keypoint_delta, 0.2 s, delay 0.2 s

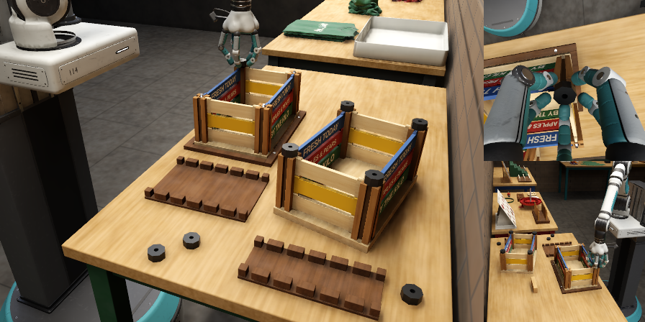R -1 395 1273, 1 100 1, 100 -1 7, 43, tips 0 -29 146, 28 -9 146, 17 24 147, -17 24 147, -27 -9 146. Base. Camera 558, 0 51 86, 100 0 0

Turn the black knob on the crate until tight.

R500499500521501451479501549t500500500i500500500m500500499r500500500l499499500 B500500500
